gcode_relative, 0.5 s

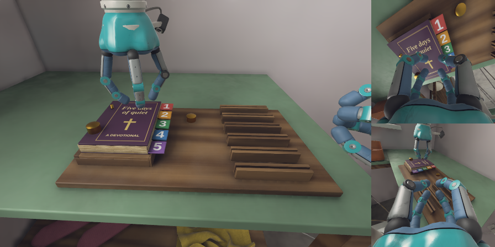R 364 -125 129, 43 89 -14, 68 -42 -59, 20, tips 0 -17 123, 17 0 123, 0 16 123, -17 0 123. L 432 157 99, 0 0 -100, 48 -88 0, 32, tips 0 23 123, 22 0 123, 0 -23 123, -23 0 123. Base. Head 12 34. Camera 164 18 233, 82 17 -55, 20 -98 0

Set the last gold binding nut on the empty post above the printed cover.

T1 G91 G1 X0.0 Y0.0 Z0.0 A0.0 B0.0 C0.0 S20.0
T2 G91 G1 X60.2 Y-72.8 Z-19.3 A0.2 B-0.4 C28.0 S32.0
